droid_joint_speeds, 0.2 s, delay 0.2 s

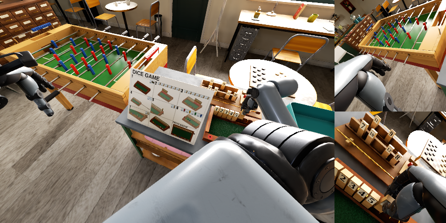R joints -42 29 45 124 43 -85 28, 195 -604 98, -16 23 -96, 58 -77 -28, 9, tips 17 34 123, 25 59 124, 6 58 124, -13 42 57. L joints 60 65 -39 134 61 -97 72, 517 123 354, 0 0 -100, -100 0 0, 96, tips 17 13 122, 29 -106 123, 6 -107 125, -18 -107 121. Torso joints 719. Base. Head -34 54. Camera 111 -41 624, 49 -33 -81, -56 -83 0

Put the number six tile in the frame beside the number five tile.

[-0.04, -0.07, -0.11, -0.01, -0.08, 0.13, 0.00, 1.00, 0.000, 0.000, 0.000, 0.000, 0.000, 0.000, 0.000, 0.000, 0.000, 0.000, 0.000, 0.000, 0.00, 0.00, 0.00, 0.00, 0.00, 0.00, 0.00, 0.00, 0.000, 0.000, 0.000, 0.000, 0.000, 0.000, 0.000, 0.000, 0.000, 0.000, 0.000, 0.000, 0.000, 0.000, 0.000, 0.00, 0.00, 0.00]
